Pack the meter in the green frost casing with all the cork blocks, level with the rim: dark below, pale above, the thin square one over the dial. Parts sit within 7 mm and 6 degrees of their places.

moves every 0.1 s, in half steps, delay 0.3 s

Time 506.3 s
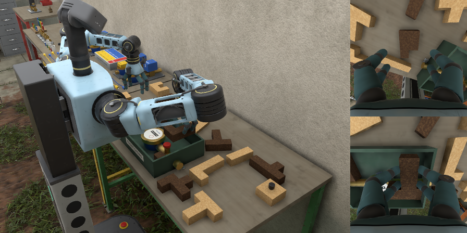C532 R506686521500600500555500417031t519478630i519525631m481524631r481477631e522616447 L449678599500600500584500446084t519550631i519450631m481450632r481550631e375619619

R498566496
R498566496
R501558496501500498500
R501546496
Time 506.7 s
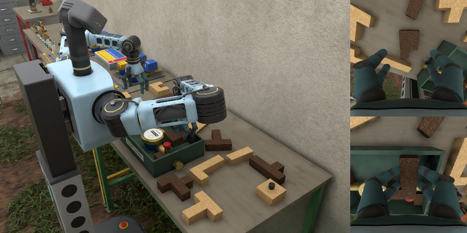C532 R506695521499600499556500417031t519478630i519525631m481524631r481477631e523621450 L449678599500600500584500446084t519550631i519450631m481450632r481550631e375619619

R500530497
hold
hold
hold
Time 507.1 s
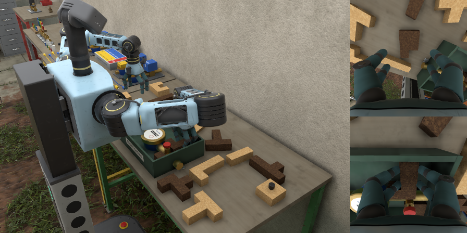C532 R506704521500600499556500417031t519478630i519525631m481524631r481477631e523624451 L449678599500600500584500446084t519550631i519450631m481450632r481550631e375619619

Rt500509498i500484495m500484495r500514496
Rt500503500i500494499m500494499r500505499
Rt500499500i500501500m500501500r500499500
Rt500497500i500503500m500503500r500497500
Rt500495500i500505500m500505500r500495500
Rt500494500i500506500m500505500r500494500
Ri500503500
